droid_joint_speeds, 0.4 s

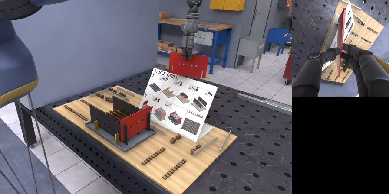R joints 118 54 -130 86 -82 20 -65, 763 -573 412, -13 -1 -99, -99 -3 13, 0, tips 0 -11 176, 15 9 178, -15 9 178. Torso joints 891. Base. Camera -388 -810 725, 83 34 -44, 38 -92 2

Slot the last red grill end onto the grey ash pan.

[0.06, 0.01, 0.07, 0.61, 0.09, -0.15, -0.02, 1.00, 0.000, 0.000, 0.000, 0.000, 0.000, 0.000, 0.000, 0.000, 0.000, 0.002, 0.000, 0.000, 0.000]
